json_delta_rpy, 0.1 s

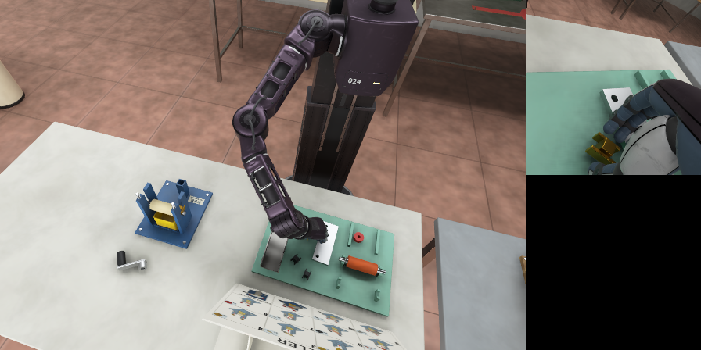R 469 -117 28, -7 -2 -100, -40 92 1, 29, tips 13 19 104, 17 60 105, 3 60 105, -11 60 102, -23 62 92. Base. Camera 891 -237 860, -60 -4 -80, -9 100 3

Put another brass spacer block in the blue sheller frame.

{"arm": {"position": {"x": 0.5, "y": 0.0, "z": -0.6}}}
